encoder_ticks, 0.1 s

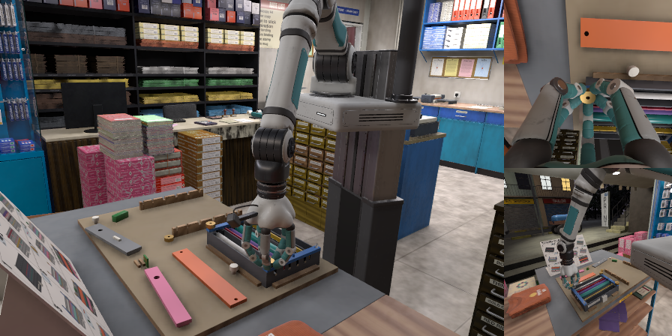R joints -49 56 94 1 30 170, 424 420 77, 0 1 -100, -53 -85 0, 19, tips 0 -18 145, 17 -6 146, 11 14 146, -10 14 146, -17 -6 146. Torso joints 886. Base. Camera 689 1080 485, -30 -91 -27, -95 31 2
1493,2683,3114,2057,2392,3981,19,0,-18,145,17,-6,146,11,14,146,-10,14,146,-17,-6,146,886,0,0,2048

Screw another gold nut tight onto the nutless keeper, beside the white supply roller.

1493,2684,3112,2055,2392,3948,18,0,-19,145,18,-6,146,11,14,146,-9,14,146,-17,-6,146,886,0,0,2048
